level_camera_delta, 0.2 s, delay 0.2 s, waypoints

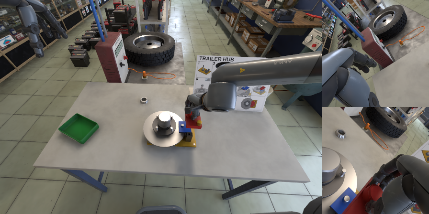R 133 456 360, -1 100 -1, -15 1 99, 27, tips 16 27 123, 26 71 125, 6 70 125, -14 43 57. L -314 164 389, 0 100 0, 4 0 -100, 96, tips 17 13 122, 29 -106 123, 6 -107 125, -18 -107 121. Head -2 49. Camera 1480, 0 75 66, 100 0 0

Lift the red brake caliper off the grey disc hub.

R575544510500501501486t510552468i497468487m500471485r500500500 L502499500500499500500
